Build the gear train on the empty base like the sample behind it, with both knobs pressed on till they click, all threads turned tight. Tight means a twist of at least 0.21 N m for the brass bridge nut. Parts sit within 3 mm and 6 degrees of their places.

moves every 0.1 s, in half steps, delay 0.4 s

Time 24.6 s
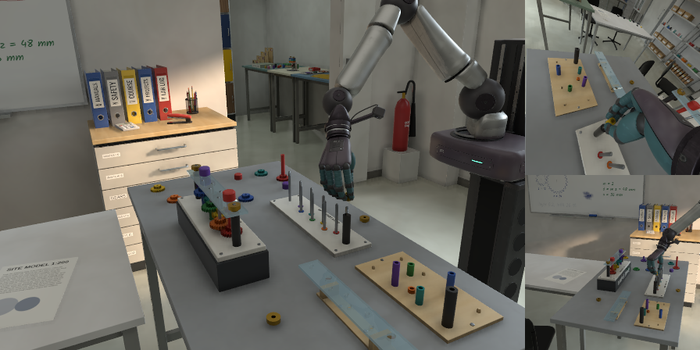C520 R547595487518598492460500408007t516535624i521556625m504558625r487552622l472554609e598488563

R485540544500510500500
R492542522
R499528508
hold
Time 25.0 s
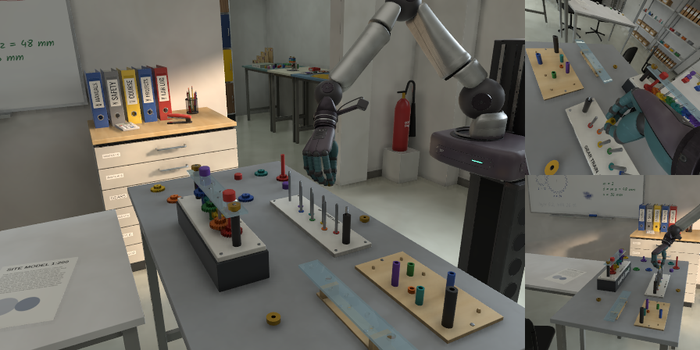C520 R540595506517598489446500416007t516535624i521556625m504558625r487552622l472554609e601488570

R503502500
Rt499505499
hold
hold
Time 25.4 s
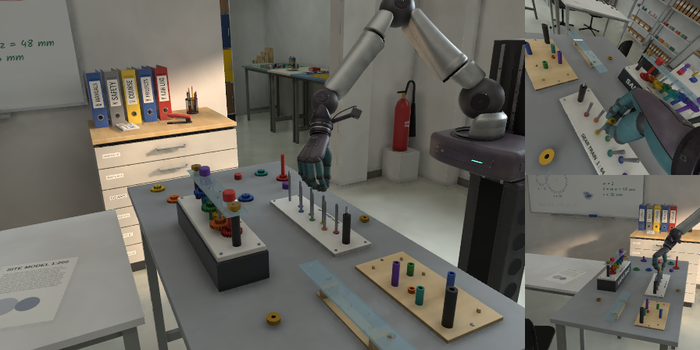C520 R538602510517598488443500418007t516535624i521556625m504558625r487552622l472554609e598492573

R503498500500502500500
hold
hold
hold
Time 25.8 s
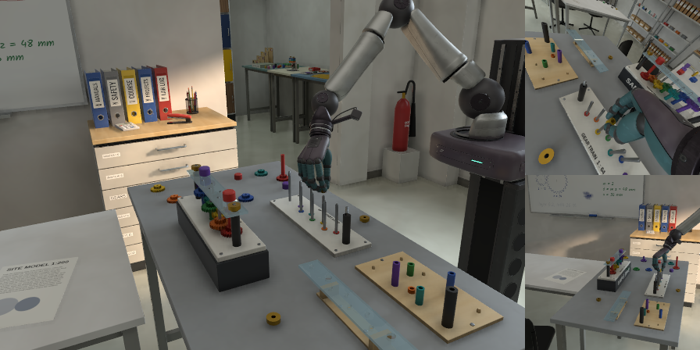C520 R538602510517598488443500418007t515535624i521556625m504558625r487552622l472554609e598492573

hold
R502500499
R503504497
R503508497
R504510499
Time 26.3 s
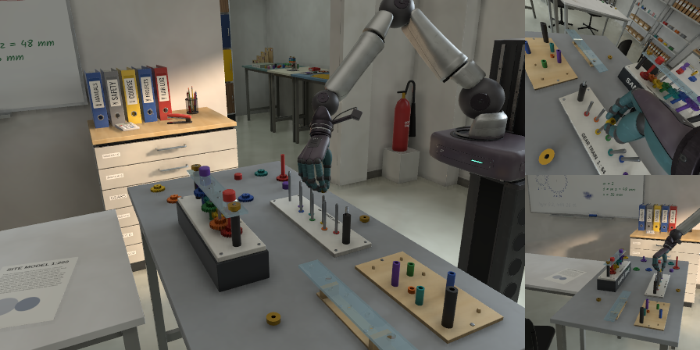C520 R538602510517598488442500418007t515535624i521556625m504558626r487552622l472554609e598492573

R503512500
R503512500
R503512500m500496498
R503510500
hold
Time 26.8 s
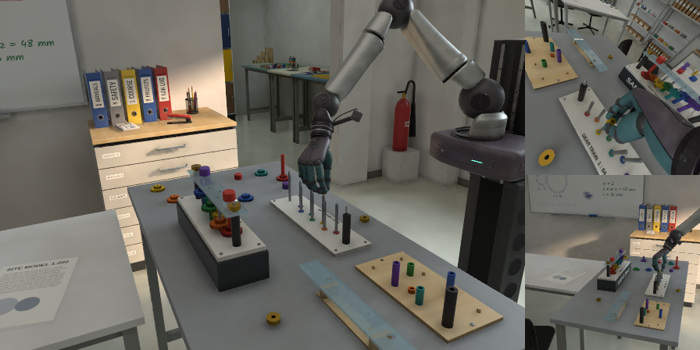C520 R538604510517598488443500418007t515535624i521556625m504558626r487552622l472554609e597493573

hold
R503500500
hold
hold
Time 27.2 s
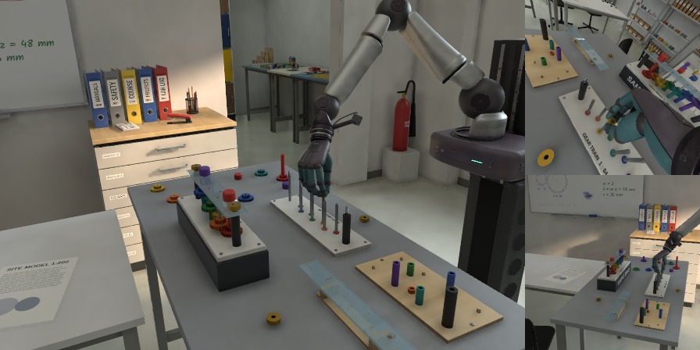C520 R538606510517598488442500418007t515535624i521556625m503557625r487552622l472554609e596494574

hold
hold
R504500499
hold
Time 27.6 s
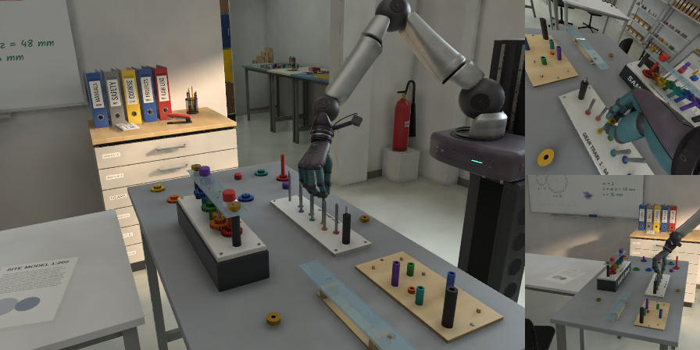C520 R538606510517598488443500418007t515535624i521556625m503557625r487552622l472554609e596494574

hold
hold
R503522500t500504499i500499500r500499500l500499500
R503546500
R503568500
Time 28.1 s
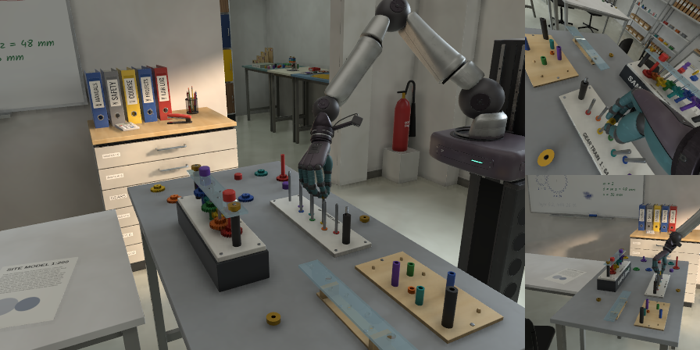C520 R538606510517598488442500418007t515535624i521556625m503558625r487552622l472554609e596494574

R504574502t500505499
R506572500i500498499
R506562500m501497499
R504542499t500501500i500499500m500499500
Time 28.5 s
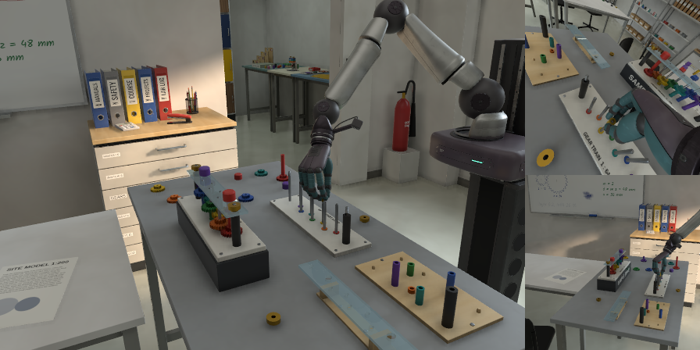C520 R538611510517598488442500418007t515535624i521556625m503558625r487551622l472554609e592499575

Rt500498500i500502500m500501500r500501500l500501500
R503506500t500496500i500504501m500503500r500504500l499503500
Rt500494499i500506500m500505499r500506500l500504500
R501500502t500495500i500507500m500506499r500509499l500512500
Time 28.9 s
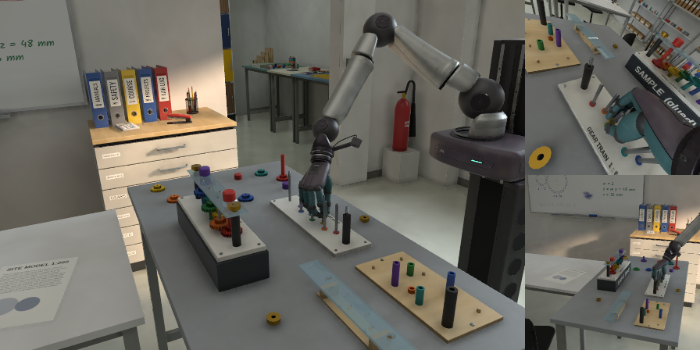C520 R539623510517598488443500418007t515535624i521556625m504558625r487551622l472554609e587507578

Rm500504500r500510500l501509500
Rr500508500l501508500
R503494500l501504500
R503470500i500501500r500502500
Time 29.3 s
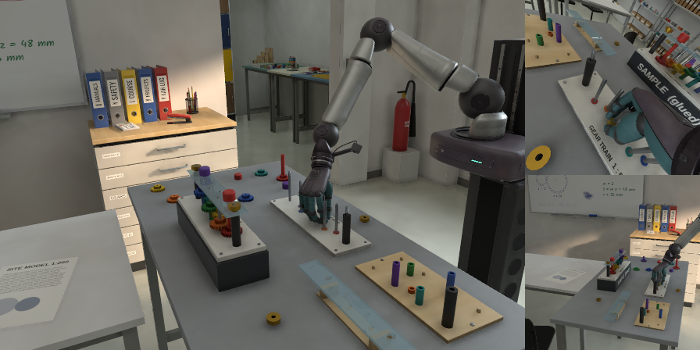C520 R539625510517598488443500418015t515531624i521560625m503562625r487556622l471557609e586508578

R503440500l500501500e527450480
R502404499
R503384497t500498500i500503500m501502500r500503500l500502500
R505384493i500504500
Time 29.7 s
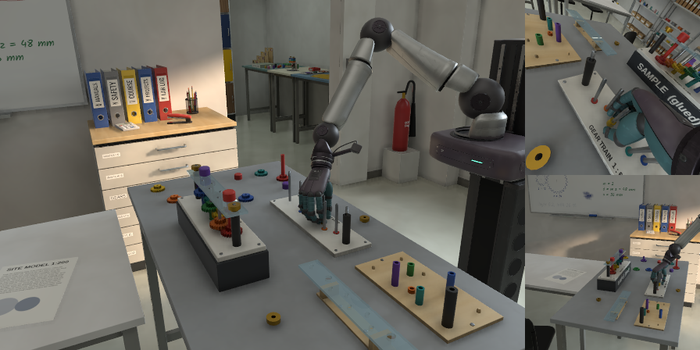C520 R539625510517598488442500418021t515528624i521564625m503565625r487565622l473567609e587507578

R510402484l500502500
R519432458i500501500m500501500
R529458429
R541484403499500498500
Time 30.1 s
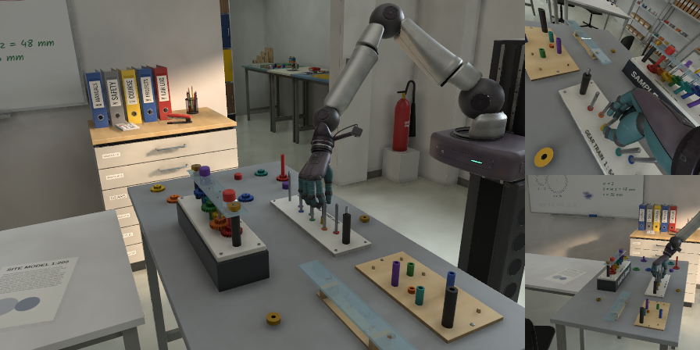C520 R539608510517598488442500418023t515528624i521566625m504566625r487567622l472568609e597493573

R547502388
R552512381499500498500
R552516378499500498500
R552516378
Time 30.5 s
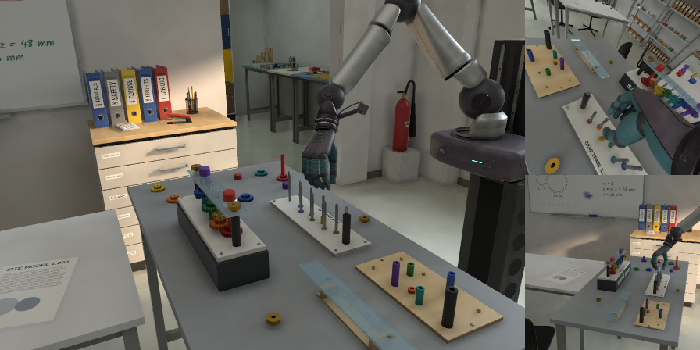C520 R542596501517598488442500418026t515527624i521568625m504567625r487568622l472569609e601486566

R552518378499502498500
R553518380
R553518380497500500500
R552518378497500500500
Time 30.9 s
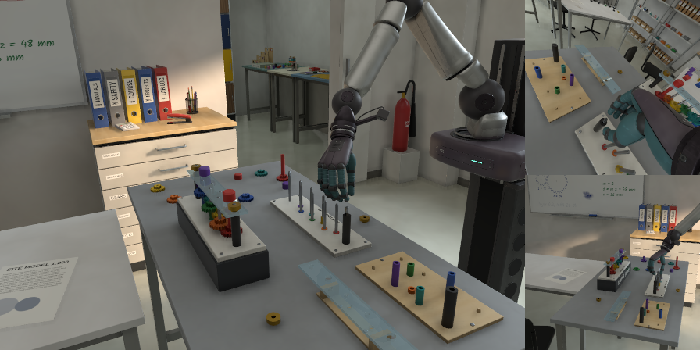C520 R551598479518598488442500418026t515527624i521568625m504568625r487568622l472569609e597486554

R552518378
R550518380499502498500
R552520381
R548526386499502498500
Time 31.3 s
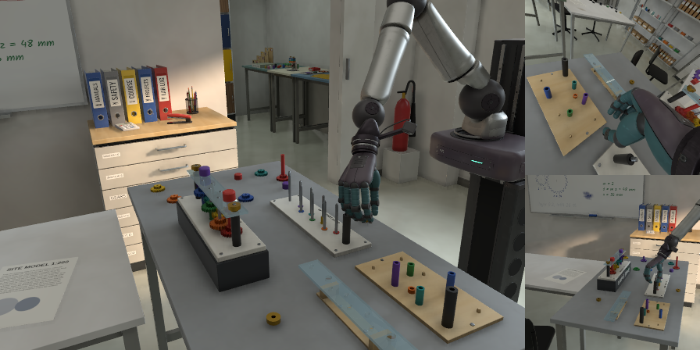C520 R560602457519597487442500418026t515527624i521568625m504568625r487568622l472569609e594488538

R545532395497500500500
R534540422497500500500
R521542454
R509530482
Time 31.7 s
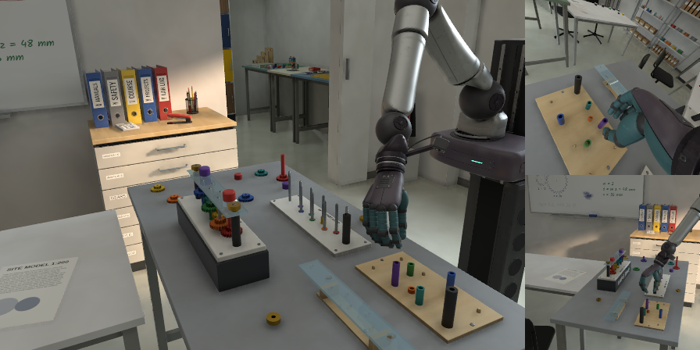C520 R569606435520597486441501419026t515527624i521568625m504568625r487568622l472569609e597491518

R505514496
hold
hold
hold
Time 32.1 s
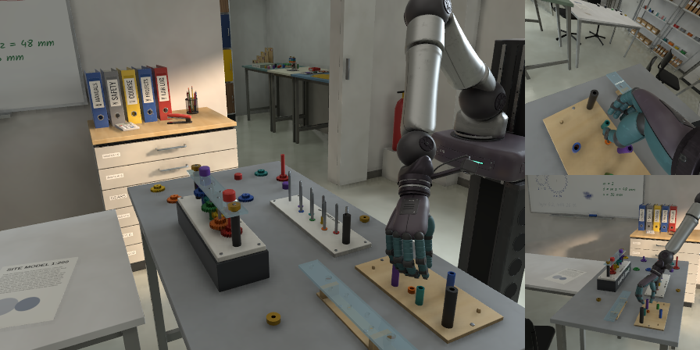C520 R575613422521597485441500419026t515527624i521568625m504568625r487568622l472569609e595497508

hold
R500498503
R498498504
hold
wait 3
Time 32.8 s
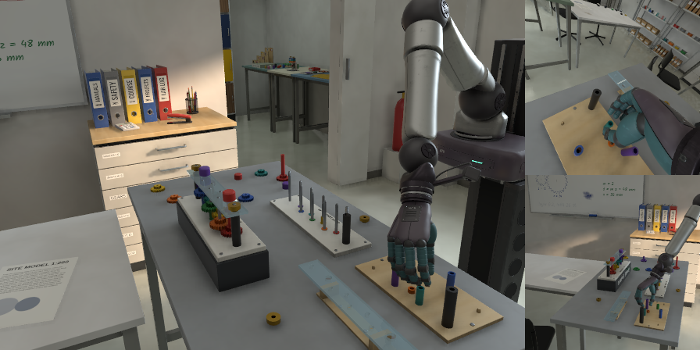C520 R575614421521597485441500419026t515527624i521568625m504568625r487568622l472569609e595498508

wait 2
R496514501
R490530501499500498500
R489544499
R493546501t500506500i500495500m500494500r500494500l500494500
R498532501t501504500m500497500r500495500l500495500
R500516503t501506499i500498500m500499500r500495500l500495500
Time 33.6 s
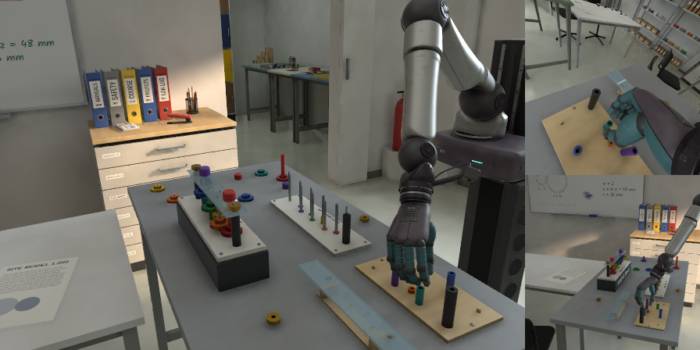C520 R574616421521597485441500419026t515527624i521568625m504568625r487568622l472569609e593500508

Rt500503500i500497500m500496500r500495500l500496500
Rt500503500i500496500m500495500r500495500l500495500
Rr500495500
Rt500503500i500495500m500495500
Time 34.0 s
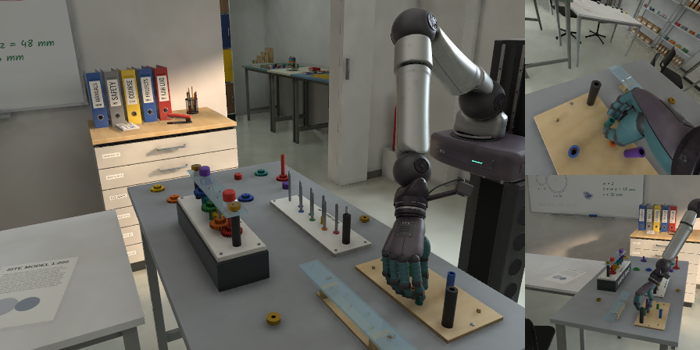C520 R573623421521596485441500419018t515531624i521564625m504564625r487564622l472565609e588506508

Rt500499500i500499500m500499500
Rt500504499i500498499m500499499r500497500l500497500
Rt501508498i500497499m500499499
hold
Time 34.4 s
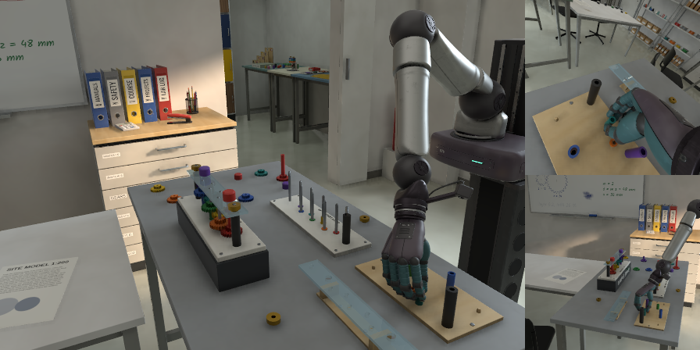C520 R573623421521597485441500419011t515534624i521560625m504560625r487558622l472560609e588506508

Rt500507498i500497499m500497499l500498500
Ri500495498r500499500
Rm500496499
Rr500499500
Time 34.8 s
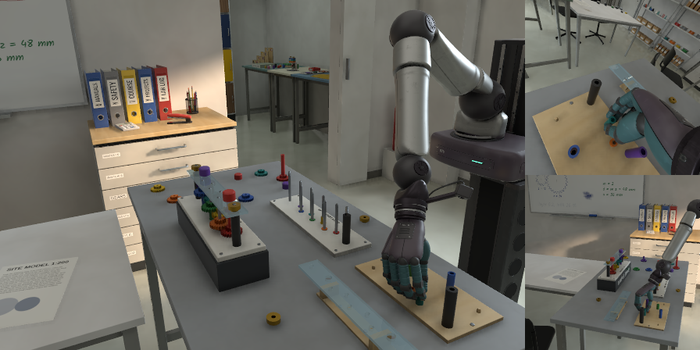C520 R573623421521597485441500419008t516536624i521559625m504559625r487555622l472557609e588506508

Ri499496499m500497499
R501494502
R501472502
R501444507
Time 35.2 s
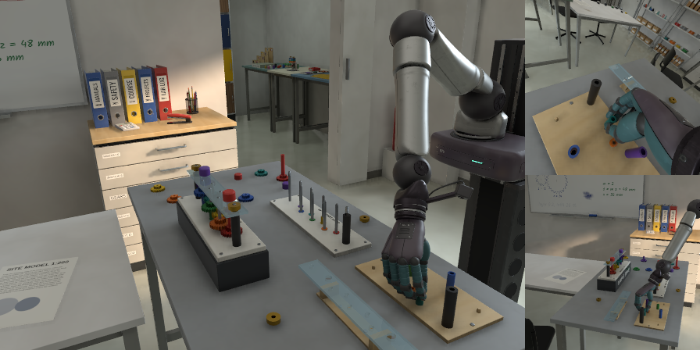C520 R573623421521597485441500419007t515536624i521558625m504558625r487554622l472556609e588506508

R492424525
R481420549
R469430581
R460440604
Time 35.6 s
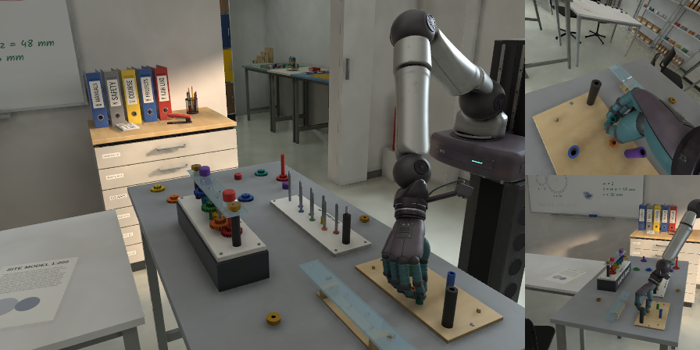C520 R573621421521596485441500419007t515536624i521558625m504558625r487554622l472556609e591502508

R454452619e502462602
R452458624500498500500e505468603
R455460624e508474600
R453462625
